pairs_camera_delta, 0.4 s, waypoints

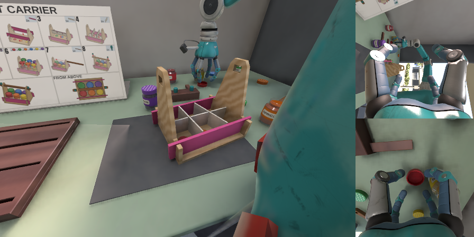R 107 -172 492, 1 80 61, 57 -50 65, 56, tips 0 -35 123, 35 0 123, 0 35 123, -35 0 123. L -219 -106 84, 52 -52 68, -61 -78 -14, 91, tips 0 52 123, 52 0 123, 0 -52 123, -52 0 123. Base. Head -49 38. Camera 183, 0 -79 -61

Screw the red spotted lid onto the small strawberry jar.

R: position x=+1 y=+16 z=+12 grip=-8 thumb thumb_x=+0 thumb_y=+4 thumb_z=+0 index index_x=-5 index_y=+0 index_z=+0 middle middle_x=+0 middle_y=-5 middle_z=+0 ring ring_x=+5 ring_y=+0 ring_z=+0 | L: position x=+0 y=+0 z=+0 grip=-1 index index_x=+0 index_y=+0 index_z=+0 middle middle_x=+0 middle_y=+0 middle_z=+0 ring ring_x=+0 ring_y=+0 ring_z=+0 | base forward=+0 left=+0 turn_left=+0.0
